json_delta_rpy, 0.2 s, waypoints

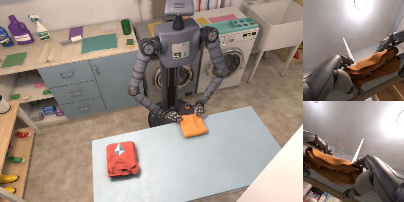R 434 -102 -2, 91 40 -9, 8 4 100, 86, tips 15 -4 125, 21 96 127, 4 99 125, -13 99 122, -28 98 106. L 439 27 -1, 89 -45 -10, -9 4 -100, 85, tips 15 1 126, 21 -98 126, 4 -99 125, -12 -98 122, -27 -98 105. Base. Camera 1242 -456 1237, -65 13 -75, 26 96 -6

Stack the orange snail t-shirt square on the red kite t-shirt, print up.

{"right": {"position": {"x": -4.9, "y": 0.7, "z": 1.9}, "rotation": {"roll": -0.2, "pitch": 0.6, "yaw": 0.0}, "grip": 0.87, "thumb": {"thumb_x": -0.1, "thumb_y": 2.0, "thumb_z": 0.1}, "index": {"index_x": 0.0, "index_y": 1.6, "index_z": -1.6}, "middle": {"middle_x": 0.0, "middle_y": -4.3, "middle_z": 0.0}, "ring": {"ring_x": -0.1, "ring_y": -3.3, "ring_z": -0.4}, "little": {"little_x": -0.2, "little_y": -2.2, "little_z": 1.1}}, "left": {"position": {"x": -4.3, "y": 0.2, "z": 0.8}, "rotation": {"roll": 0.2, "pitch": 0.4, "yaw": 0.0}, "grip": 0.87, "thumb": {"thumb_x": 0.0, "thumb_y": 0.4, "thumb_z": -1.3}, "index": {"index_x": 0.0, "index_y": 1.9, "index_z": -1.0}, "middle": {"middle_x": 0.0, "middle_y": 4.9, "middle_z": 0.0}, "ring": {"ring_x": 0.0, "ring_y": 3.6, "ring_z": 0.0}, "little": {"little_x": 0.0, "little_y": 1.0, "little_z": 1.1}}, "base": {"forward": 0.2, "left": 0.0, "turn_left": 0.0}}
